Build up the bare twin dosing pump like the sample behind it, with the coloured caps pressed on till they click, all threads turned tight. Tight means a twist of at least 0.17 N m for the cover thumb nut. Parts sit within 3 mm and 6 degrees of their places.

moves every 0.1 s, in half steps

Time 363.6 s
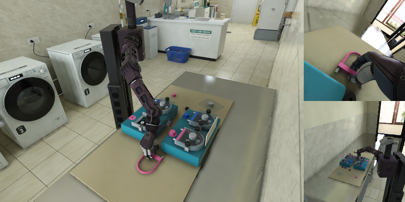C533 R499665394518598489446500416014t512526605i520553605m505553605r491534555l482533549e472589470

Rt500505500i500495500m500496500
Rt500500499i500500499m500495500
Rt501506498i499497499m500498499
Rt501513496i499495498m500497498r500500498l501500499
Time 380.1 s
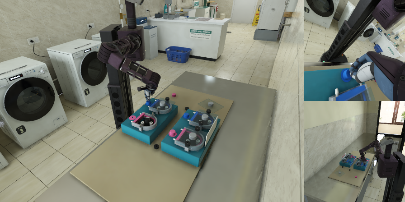C533 R491645483500600500473500596000t513539601i519545604m505543603r492534554l482533549e446567472

Rt500496502i500501501m500502501r500500499l500500499
Rr500501498l500500499
R501500504500502500500t500502500i500498500m500499500r500500498l500500498
Rt500497501i501501500m500502501r500500502l500500501
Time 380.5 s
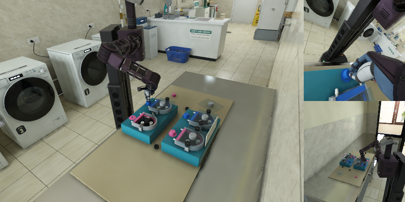C533 R491645483500600500473500596000t513535603i519546605m505546604r492534553l482533548e446567472

Rr500500502
Ri500502501r500500502
R501502502l500500501
R501508502
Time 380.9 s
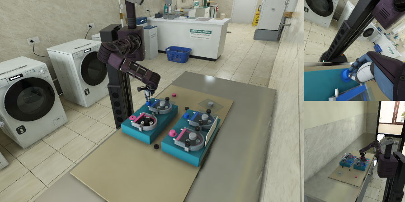C533 R491645483500600500473500596003t513532604i520548606m505548605r492534555l482533550e446567472

R501514502
R501518502
R502524499
R502528499
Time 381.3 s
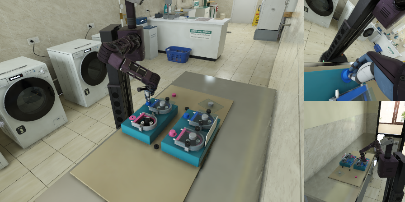C533 R491646484500600499474500596004t513531604i519546605m505548605r492534555l482533550e446567471

R502530499i501502500
hold
Ri501501500
Rt500505499i500498500m500498500r500500499l501500499
Rt501511497i499495499m500495498r500500498l501500498
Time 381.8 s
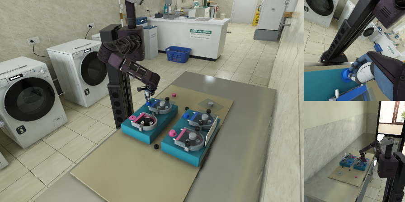C533 R491646484500600499474501596004t513531604i520547605m505547605r492534555l482533550e446567471

R501526498t501516494i498493498m500493497r500500497
R501514498t501512496i499495498m500497498l500500498
R503500497t501506498i500497499r500500498
R505492495t500498500i500502500m500504501r500500499
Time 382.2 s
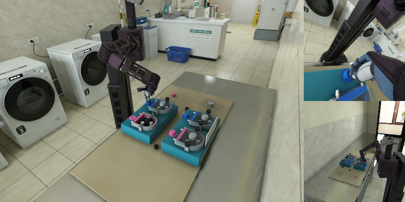C533 R491646483500600500473500596000t513537602i520545604m505544603r492534552l482533547e446567472

R504490499t500488502i501509501m500511502r500500502l500500501
Rt499482502i501514501m500515502r500500502
R500494506t499484502i500513501m500512501
Rr500500502l500500501
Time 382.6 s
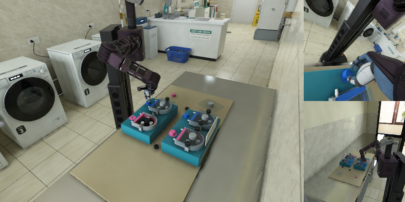C533 R491645484500600500473500596022t513522604i520557605m505558605r492534554l482533548e446567472

Rl500500501
Rl500500501
R501504502l500500501
R501518504
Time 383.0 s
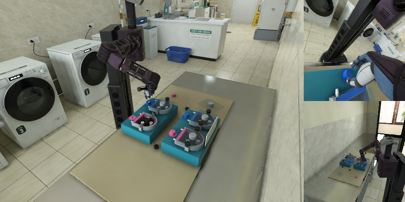C533 R491645483500600500473500596029t512518604i520560605m505560605r492533555l482533550e446567472

R501532502
R501526502
hold
hold
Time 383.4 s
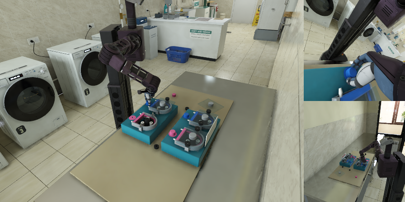C533 R491649483500600500473500596029t512518604i519560605m505560605r492534556l482533550e447568471

Rt500505500i500496500m500496500
hold
Rt500505500i500496500m500496500
Rt500499500i500495500m500496500
Rt501504499i500499500m500499500
Rr500500498l501500499
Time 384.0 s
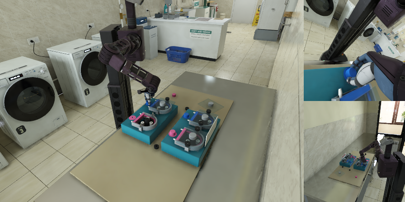C533 R491649484500600500473500596023t512520605i520557606m505556605r492534555l482533550e447568471

hold
Rl500500498
Rr500501498
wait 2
R501498502
R501494502
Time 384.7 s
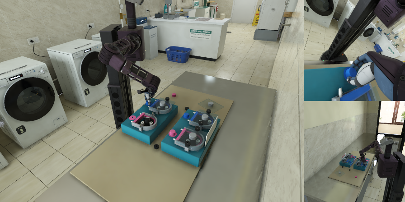C533 R491649483500600500473500596023t513521604i520557606m505557605r492534552l482533548e447568471

R501490502
R501488502
Rt500503499i500498499m500498499
hold
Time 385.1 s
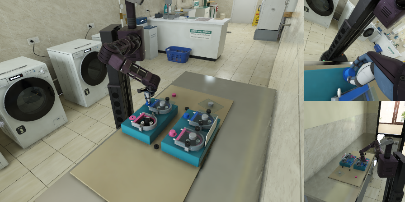C533 R491648483500600500473500596022t513522604i520556605m505556605r492534552l482533548e446568471

R503498503
Ri500499500
Rt499503500
hold
R501500502t499502500
Rt500501500i500499500m500499500
Rt500499500i500501500m500501500
Rt500497500i500503500m500503500
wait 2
Rm500502500r500500501l500500501
Rr500500502
Ri500501500
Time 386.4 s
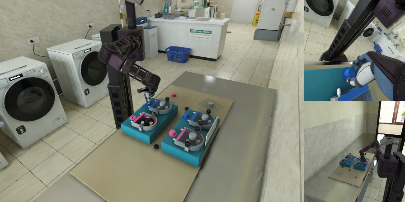C533 R491648483500600500473500596028t513519604i520559605m505559605r492534553l482533548e447568471

Rt500499500l500500501
R504490501t500497500i500503500m500503500r500500501
R516450498499510498500e495476505
R535412493501522498500r500499501l501500501e494454510
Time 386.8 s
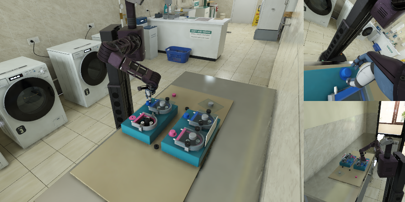C533 R492644483500600500476500597032t512517604i520562605m505562605r492534555l482533549e446566472

R572420485501540496500e513474503
R609452475500558494500t500499500
R630486469500568492500
R636500465499570490500
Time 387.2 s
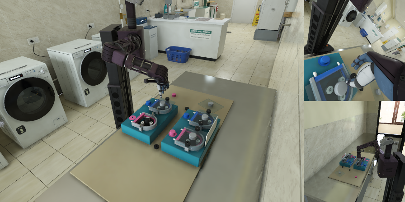C533 R511633478504600499511501599034t512516604i520563605m505563605r492533555l482533550e450566471

R636506467497570490500
R635508470497568490500
R635508472495570491500
R635508470494570491500
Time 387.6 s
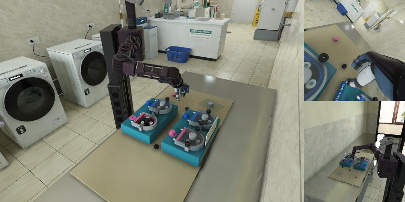C533 R541634470508599494560500580034t512516604i520563605m505563605r492533555l482533550e461581469

R637506469494570491500
R639510469492570492500
R635520470490570494500
R626534474490568494500e595542530
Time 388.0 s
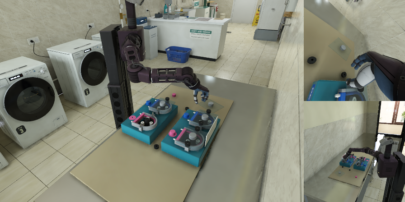C533 R568638463506599486590501543034t512516604i520563605m505563605r492533555l482533550e478594472

R591556484490562494500
R552572492491550496500
R520570497493532498500
R504556501
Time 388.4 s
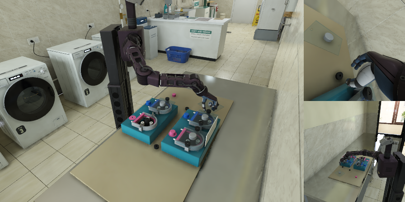C533 R578651460502598480599500515034t512516604i520563605m505563605r492533555l482533550e489601476

R499538502498504499500
R499522502
R499510502
hold
